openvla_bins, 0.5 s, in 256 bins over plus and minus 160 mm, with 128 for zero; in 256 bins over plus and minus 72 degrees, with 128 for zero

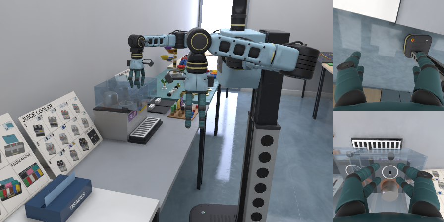R -155 -141 1545, -2 95 32, -25 31 -92, 36, tips 19 -26 131, 19 26 131, -19 25 131, -19 -26 131. L 84 15 875, -1 94 33, 8 -33 94, 112, tips 19 66 131, 19 -66 131, -19 -66 131, -19 66 131. Base. Camera 677, 2 -94 -33

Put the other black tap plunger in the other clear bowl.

193 94 209 129 94 117 83 128 128 128 128 128 128 128 128 128 128 128 128 128 128 128 128 128 128 255 128 128 128 128 128 128 128 128 128 128 128 128 128 128 128
